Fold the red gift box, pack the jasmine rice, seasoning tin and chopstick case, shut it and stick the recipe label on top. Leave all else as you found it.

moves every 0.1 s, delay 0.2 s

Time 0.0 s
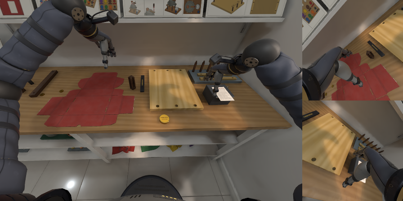C547 R570578347500600500504500600096t515488623i521606624m504606625r487607622l472604602e623569277 L451555368500600500496500400096t515512623i521394624m504394625r487393622l472396602e392546303 E502547

hold
E509499
E533496
E565491
E598487
E622484
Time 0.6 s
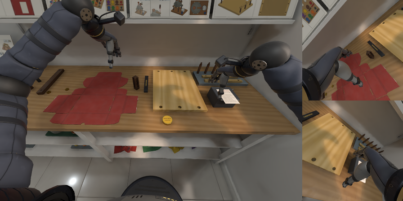C546 R583578338500600500516500599096t515488623i521606624m504606625r487607622l472604602e627569262 L467555372500600500485500401096t515512623i521394624m504394625r487393622l472396602e401547314 E509546

E633483
E629484
E609486
E577490
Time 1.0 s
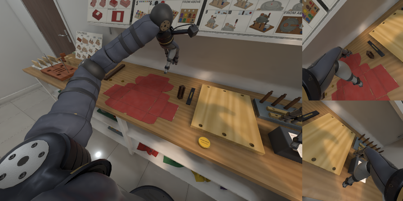C542 R626579278500600500564500577096t515488623i521606624m504606625r487607622l472604602e626571191 L544557368500600500436500423096t515512623i521394624m504394625r487393622l472396602e458548351 E540542

hold
hold
hold
hold
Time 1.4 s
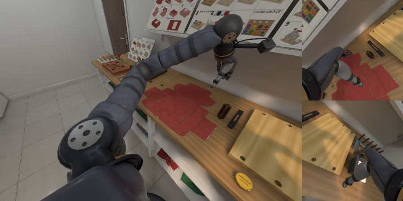C540 R635580243500600500582500557096t515488623i521606624m504606625r487607622l472604602e611571159 L579558351500600500418500442096t515512623i521394624m504394625r487393622l472396602e491549357 E555540

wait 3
R500499500 L500499500
R500494500e500495500 L500494500e500495500
R500488500e500488500 L500488500e500488500
R500482500e500482500 L499482500e500482500
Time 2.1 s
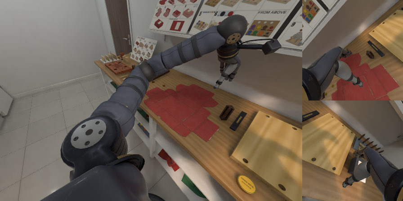C540 R635580242500600500582500557096t515488623i521606624m504606625r487607622l472604602e611571158 L580557350500600500418500443096t515512623i521394624m504394625r487393622l472396602e492548357 E555540

R499477499e500479501 L499477500e500478500
R499472500e501476502 L500472500e501475499
R500475500e501477501 L500475499e501477499
R500480500e500481500 L500480500e501481500
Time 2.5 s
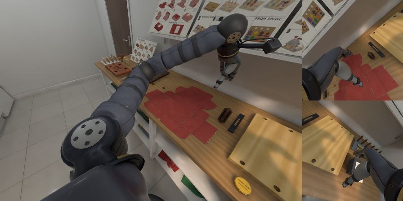C540 R635579242500600500582500557096t515488623i521606624m504606625r487607622l472604602e611570158 L580556350500600500418500443096t515512623i521394624m504394625r487393622l472396602e493547357 E555540

R500481500e500481499 L500482500e500481500
R500482500e500481500 L500482500e500481500
R500483500e500482500 L499482500e500483500
R500483500e500483500 L500482500e500483500
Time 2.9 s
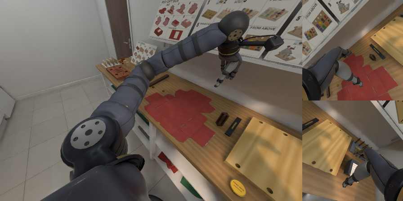C540 R635578242500600500582500557096t515488623i521606624m504606625r487607622l472604602e611569158 L580556350500600500418500443096t515512623i521394624m504394625r487393622l472396602e493547357 E555540

R500483500e500483500 L500483500e500483500
R500483500e500483500 L500484500e500483500
R500482500e500483500 L500483500e500483500
R499483500e500483500 L500483500e500483500
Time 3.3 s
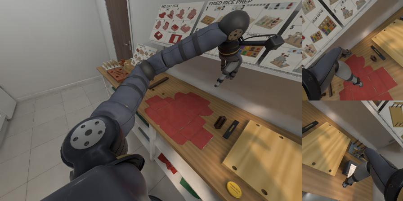C540 R635578242500600500582500557096t515488623i521606624m504606625r487607622l472604602e611569158 L580555350500600500418500443096t515512623i521394624m504394625r487393622l472396602e493547357 E555540

R499484500e499483499 L500484500e500484500
R500482500e499481499 L500482500e499481500
R500482500e499480498 L500482500e498480501
R500487500e499483498 L499486500e498484501
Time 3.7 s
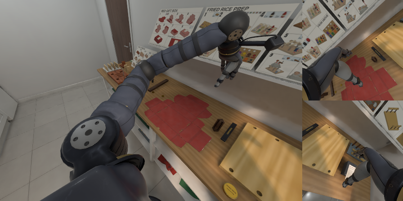C540 R635579242500600500582500557096t515488623i521606624m504606625r487607622l472604602e611570158 L580556350500600500418500443096t515512623i521394624m504394625r487393622l472396602e493547357 E555540

R500494499 L499494500e500491500
hold
hold
hold
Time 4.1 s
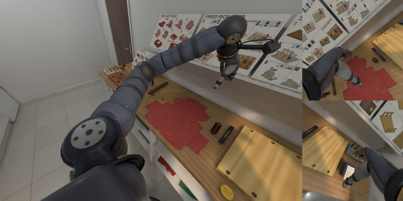C540 R635580242500600500582500557096t515488623i521606624m504606625r487607622l472604602e611571158 L580558350500600500418500443096t515512623i521394624m504394625r487393622l472396602e492549357 E555540

hold
hold
B500500497
B500500491
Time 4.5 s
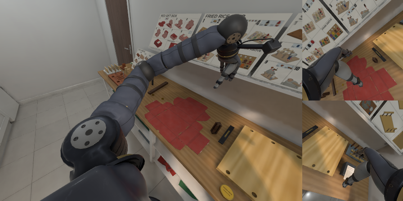C540 R635580242500600500582500557096t515488623i521606624m504606625r487607622l472604602e611571158 L580557350500600500418500443096t515512623i521394624m504394625r487393622l472396602e492549357 E555540

B500500483
B500500474
L501499498 B500500466
R500499498 B500500459
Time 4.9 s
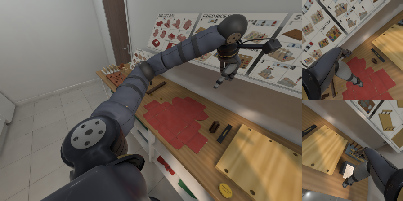C540 R635580242500600500582500557096t515488623i521606624m504606625r487607622l472604602e610571156 L580557350500600500418500443096t515512623i521394624m504394625r487393622l472396602e494549357 E555540

B500500452
L501500499 B500500446
R500500499 B500500440
B500500434
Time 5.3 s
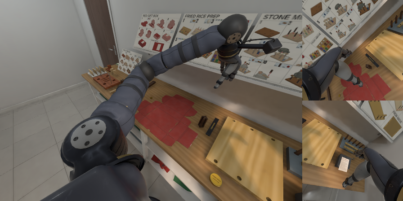C540 R635580242500600500582500557096t515488623i521606624m504606625r487607622l472604602e610571155 L580557350500600500418500443096t515512623i521394624m504394625r487393622l472396602e495549357 E555540

B500500429
R500500499 B500500425
L500499499 B500500422
B500500420
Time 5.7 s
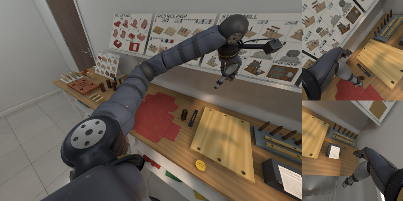C540 R635580242500600500582500557096t515488623i521606624m504606625r487607622l472604602e609571154 L580557350500600500418500443096t515512623i521394624m504394625r487393622l472396602e496549357 E555540

B500500418
B500500417
B500500416
B500500417
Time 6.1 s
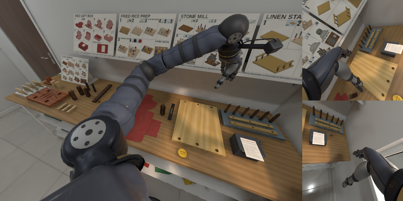C540 R635580242500600500582500557096t515488623i521606624m504606625r487607622l472604602e609571153 L580557350500600500418500443096t515512623i521394624m504394625r487393622l472396602e497548357 E555540

B500500419
B500500421
B500500424
B500500428
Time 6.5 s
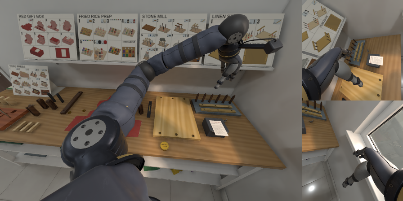C540 R635580242500600500582500557096t515488623i521606624m504606625r487607622l472604602e609571154 L580557350500600500418500443096t515512623i521394624m504394625r487393622l472396602e497548357 E555540

B500500434
B500500439
B500500444
B500500451
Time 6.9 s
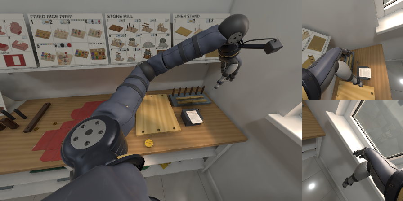C540 R635580242500600500582500557096t515488623i521606624m504606625r487607622l472604602e609571155 L580557350500600500418500443096t515512623i521394624m504394625r487393622l472396602e496548357 E555540

L499500501 B500500458
L498500501 B500500465
R499499501 B500500473
R499499502 B500500481
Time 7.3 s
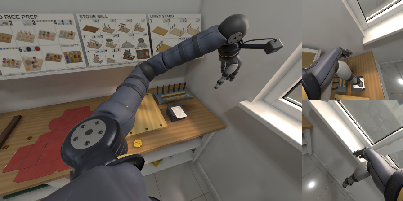C540 R635580242500600500582500557096t515488623i521606624m504606625r487607622l472604602e610571156 L580557350500600500418500443096t515512623i521394624m504394625r487393622l472396602e494549357 E555540

L499500501 B500500489
B498500496
R500500501 L499500501 B493500500
B483500501
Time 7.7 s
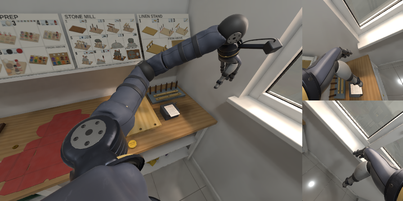C540 R635580242500600500582500557096t515488623i521606624m504606625r487607622l472604602e611571158 L580557350500600500418500443096t515512623i521394624m504394625r487393622l472396602e492549357 E555540

B472500501
B463500501
B455500501
B447500501
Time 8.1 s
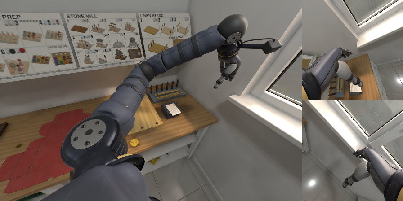C540 R635580242500600500582500557096t515488623i521606624m504606625r487607622l472604602e608571156 L579558350500600500418499443096t515512623i521394624m504394625r487393622l472396602e489548355 E555540

B441500501
B436500501
B433500501
B431500501
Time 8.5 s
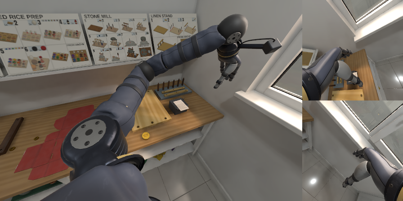C540 R635580242500600500582500557096t515488623i521606624m504606625r487607622l472604602e608571156 L580557350500600500418500443096t515512623i521394624m504394625r487393622l472396602e489549355 E555540

B432500500
B434500500
B437500501
B441500501
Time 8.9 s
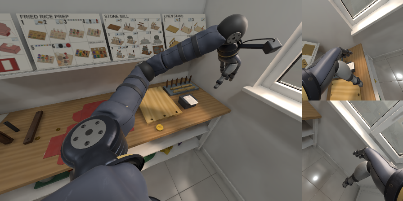C540 R635580243500600500582500557096t515488623i521606624m504606625r487607622l472604602e609571156 L580557350500600500418500443096t515512623i521394624m504394625r487393622l472396602e490549355 E555540

B447500501
B455500500
B464500500
B473500500
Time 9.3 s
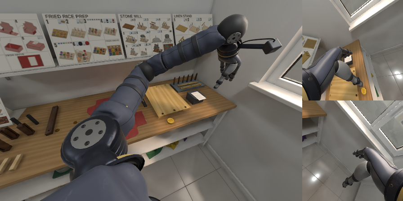C540 R635580243500600500582499557096t515488623i521606624m504606625r487607622l472604602e610571157 L580557350500600500418500443096t515512623i521394624m504394625r487393622l472396602e491549356 E555540

B483500500
B493500501
B499500504
B501500511
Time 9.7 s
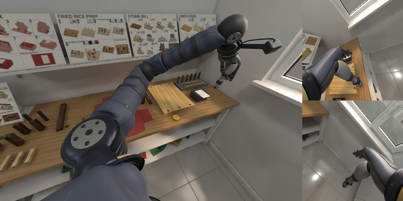C540 R635580243500600501582499557096t515488623i521606624m504606625r487607622l472604602e612571158 L580557350500600500418500443096t515512623i521394624m504394625r487393622l472396602e493549358 E555540

B501500519
B500500527
R497499501 L497499501 B500500535
B500500542
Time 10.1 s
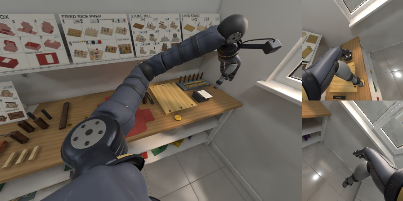C540 R635580242500600500582500557096t515488623i521606624m504606625r487607622l472604602e611571159 L580557350500600500418500443096t515512623i521394624m504394625r487393622l472396602e490549357 E555540

L499500501 B500500548
B500500554
R500500501 L499500500 B500500561
B500500566
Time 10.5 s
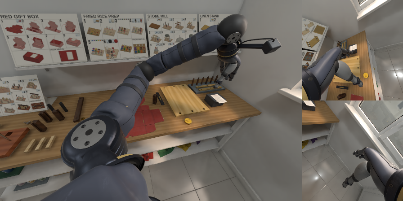C540 R635580243500600500582500557096t515488623i521606624m504606625r487607622l472604602e612571161 L579557350500600500418500443096t515512623i521394624m504394625r487393622l472396602e489549357 E555540

L498500501 B500500571
B500500574
B500500578
B500500580
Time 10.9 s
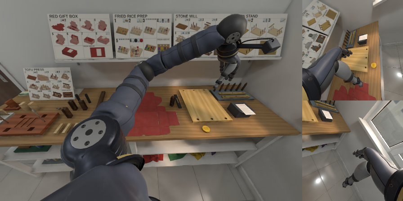C540 R635580243500600500582500557096t515488623i521606624m504606625r487607622l472604602e613571162 L579557351500600500418500443096t515512623i521394624m504394625r487393622l472396602e488549357 E555540

R499499500 B500500582
B500500584
B500500585
B500500584
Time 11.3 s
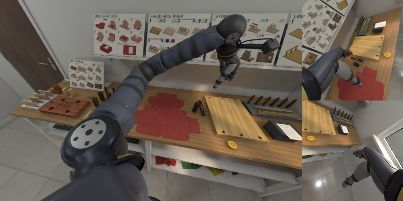C540 R635580243500600500582500557096t515488623i521606624m504606625r487607622l472604602e613571163 L579557351500600500418500443096t515512623i521394624m504394625r487393622l472396602e487549357 E555540

B500500582
L499499499 B500500581
B500500578
B500500575
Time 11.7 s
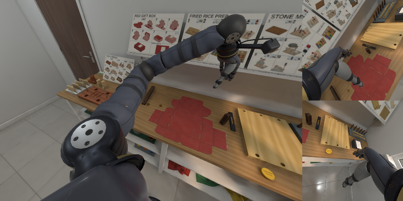C540 R635580243500600500582500557096t515488623i521606624m504606625r487607622l472604602e613571162 L579557350500600500418500443096t515512623i521394624m504394625r487393622l472396602e487549357 E555540

B500500570
B500500566
B500500560
L501500499 B500500555
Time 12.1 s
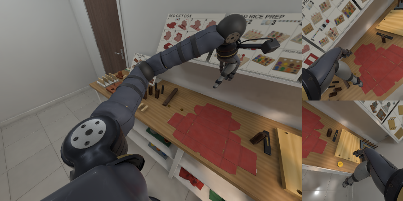C540 R635580243500600500582500557096t515488623i521606624m504606625r487607622l472604602e613571161 L579557350500600500418500443096t515512623i521394624m504394625r487393622l472396602e488549357 E555540

R500500499 B500500548
B500500542
R501500498 B500500534
B500500527
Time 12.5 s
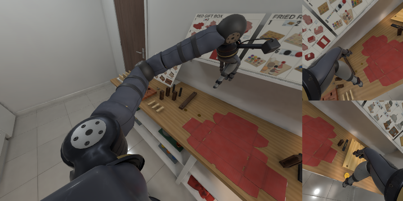C540 R635580243500600500582500557096t515488623i521606624m504606625r487607622l472604602e612571160 L579557350500600500418500443096t515512623i521394624m504394625r487393622l472396602e490549357 E555540

L501500498 B500500519
B500500511
R500500498
L501499499
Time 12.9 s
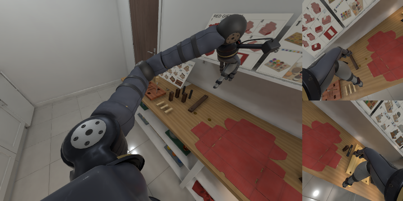C540 R635580243500600500582500557096t515488623i521606624m504606625r487607622l472604602e611571158 L580557350500600500418500443096t515512623i521394624m504394625r487393622l472396602e492549357 E555540

R500500499
hold
hold
hold
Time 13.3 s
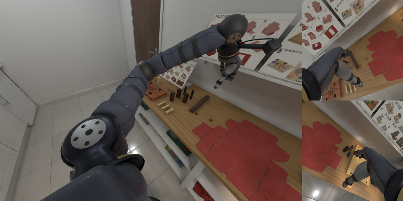C540 R635580242500600500582500557096t515488623i521606624m504606625r487607622l472604602e611571158 L580557350500600500418500443096t515512623i521394624m504394625r487393622l472396602e492549357 E555540

E489502
E465505
E431510
E399515
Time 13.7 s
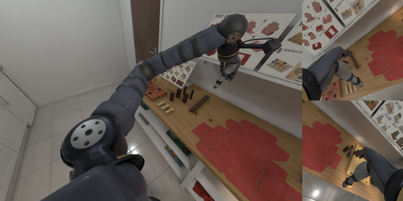C540 R635580245500600500581500559096t515488623i521606624m504606625r487607622l472604602e613571160 L577557352500600500419500441096t515512623i521394624m504394625r487393622l472396602e489548357 E554540

E375518
E364520
E369519
E387516
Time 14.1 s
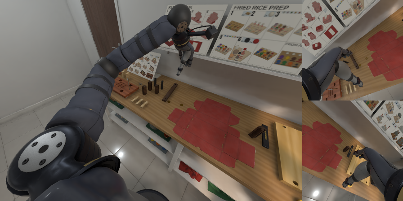C544 R615578301500600500549500587096t515488623i521606624m504606625r487607622l472604602e631570215 L519556374500600500451500413096t515512623i521394624m504394625r487393622l472396602e437547342 E529544

E419512
hold
hold
hold
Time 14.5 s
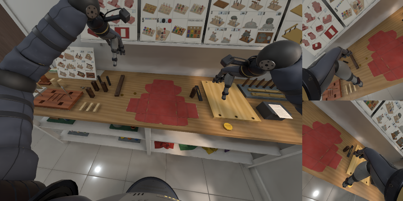C548 R571577347500600500505500600096t515488623i521606624m504606625r487607622l472604602e623568276 L452554368500600500495500400096t515512623i521394624m504394625r487393622l472396602e393546303 E502548

hold
hold
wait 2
R498516511500496496500 L501523506500504503500
R496532523499491493500 L502546512500509507500
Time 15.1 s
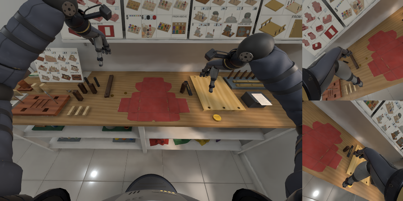C548 R566577350500600500501500600096t515488623i521606624m504606625r487607622l472604602e621568281 L446554366500600500499500400096t515512623i521394624m504394625r487393622l472396602e390546299 E500548

R495540529499490492500 L501557516499510508500
R495539529500490492500 L501556517499510508500
R495538527500490491500 L502555515500511508500
R496537526500490491500 L503554513500511508500e503518501
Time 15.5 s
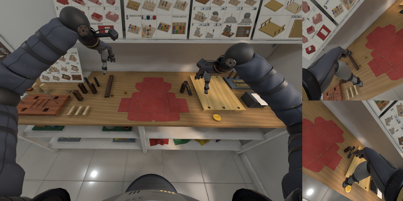C548 R565590359510600499489502599096t515488623i521606624m504606625r487607622l472604602e617574285 L446573371491600499488498401096t515512623i521394624m504394625r487393622l472396602e390555299 E500548

R495538526500489492500 L502553514500510508500e505516502
R495538528500489492500 L502554515500510508500
R495538529500490491500 L502555515500510508500
R495539528500490492500 L502554516500510508500
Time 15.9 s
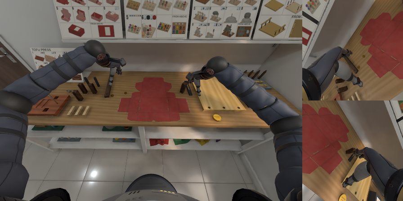C548 R563607371522598501474505596096t515488623i521606624m504606625r487607622l472604602e610579290 L447596378478598501472495404096t515512623i521394624m504394625r487393622l472396602e393563301 E500548

R495539526500491493500 L502553516500510507500
R497539525501493494500 L502554516500508506500
R500541522501496496500 L500553518501505504500e517518506
R502540519 L498549518501503502500
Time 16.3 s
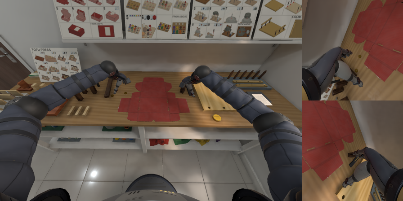C548 R562623383533594503462510592096t515488623i521606624m504606625r487607622l472604602e602583295 L447620385468595504459490409096t515512623i521394624m504394625r487393622l472396602e399573303 E500548

R502526511 L498530512
R501509503
hold
L499498498
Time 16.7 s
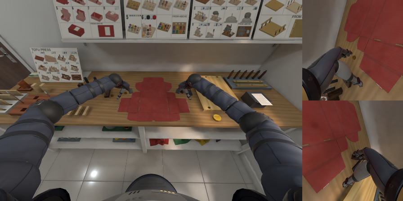C548 R563637389536593504460511591096t515488623i521606624m504606625r487607622l472604602e597587296 L447637391465594506456489411096t515512623i521394624m504394625r487393622l472396602e404577304 E500548

hold
L500501501
R500500501
R500500501
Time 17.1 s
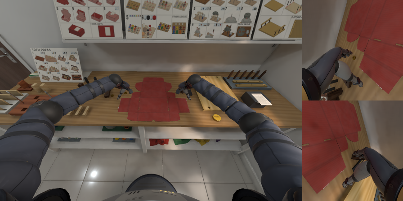C548 R563637389535593505460510591096t515488623i521606624m504606625r487607622l472604602e597587297 L447636391465594506456490411096t515512623i521394624m504394625r487393622l472396602e404577304 E500548

hold
hold
R499500500500499500500
hold
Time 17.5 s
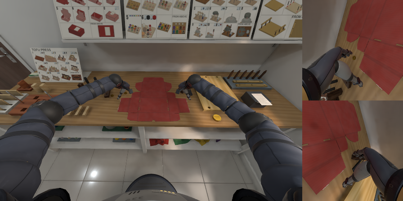C548 R563637389535593505460510591096t515488623i521606624m504606625r487607622l472604602e597587297 L447637391465594506456490411096t515512623i521394624m504394625r487393622l472396602e404577304 E500548

R500507500 L500507499
R500519499e498504499 L499519498
R499528498 L499529498
R499530498 L500530498
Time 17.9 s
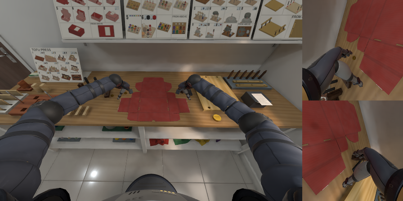C548 R563639389535593505459510591096t515488623i521606624m504606625r487607622l472604602e596588297 L447639391465594506456490411096t515512623i521394624m504394625r487393622l472396602e404579304 E500548

R499526498 L500525497
R500519498 L500518498
R499511494 L501511494
R496504488 L504505488
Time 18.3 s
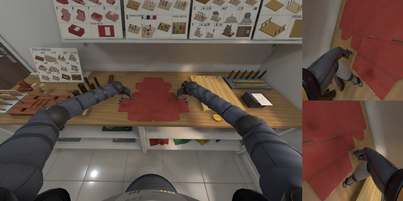C548 R562651389535593505459511591096t515488623i521606624m504606625r487607622l472604602e594592295 L446651390465594506456490411096t515512623i521394624m504394625r487393622l472396602e406584303 E500548

R495501480 L503501479
R495501471 L499500470e480499489
R495500464 L496500464
R495500461 L495500461
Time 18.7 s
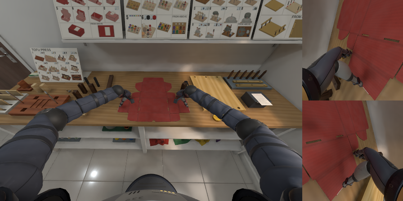C548 R561653382535593505459510591096t515488623i520607624m504606625r487607622l472604602e599594291 L447653383465594507456490411096t515512623i521393624m504394625r487393622l472396602e401585299 E500548

R496500461 L496500461
R496500462i501498501e518499482 L496500462i501501501
R496501465 L496500465
R496501469 L496500470
